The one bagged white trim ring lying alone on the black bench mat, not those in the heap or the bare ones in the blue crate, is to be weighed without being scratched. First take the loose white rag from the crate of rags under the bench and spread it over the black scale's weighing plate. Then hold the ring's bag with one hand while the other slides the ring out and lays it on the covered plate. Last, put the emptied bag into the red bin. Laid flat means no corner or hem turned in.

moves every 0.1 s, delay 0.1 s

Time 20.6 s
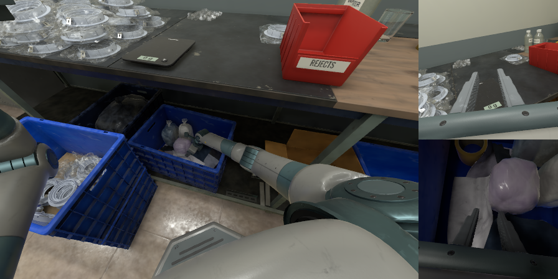C550 R462718403457588518540501592040e547628333 L444506354561509579579500439040e384582300

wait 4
R499498499
hold
hold
hold
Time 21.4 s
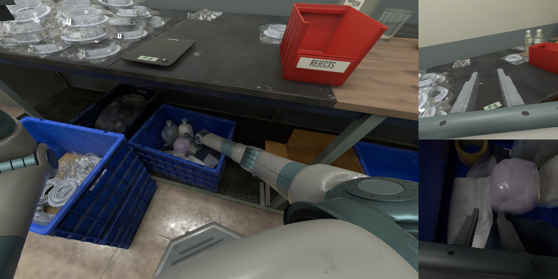C550 R462718403456588519540500592040e547628333 L444506354561509579579500439040e384582300

hold
R500505501500500499489
R501512501
R501516501
R502517501
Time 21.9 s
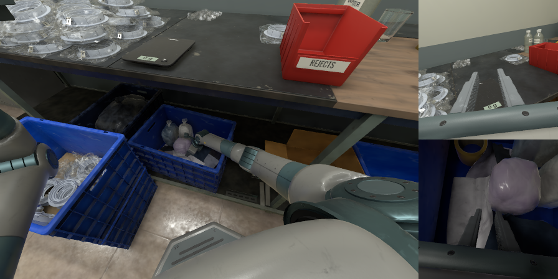C550 R462720403457588518540500592029e544628333 L444506354561509579579500439040e384582300

R501515500
R500515498
R500513495500501499500
R498510491499502499500
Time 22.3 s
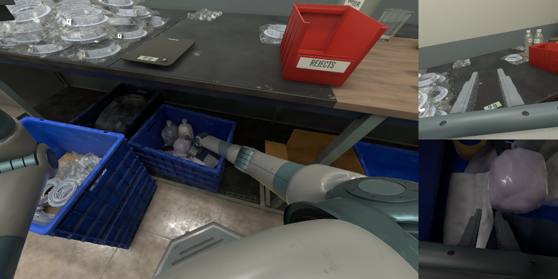C550 R462726403457588518540500592029e539628332 L444506354561509579579500439040e384582300

R498507488498503499500
R501505488497505499500
R503503489496505498500
R506501490496506498500
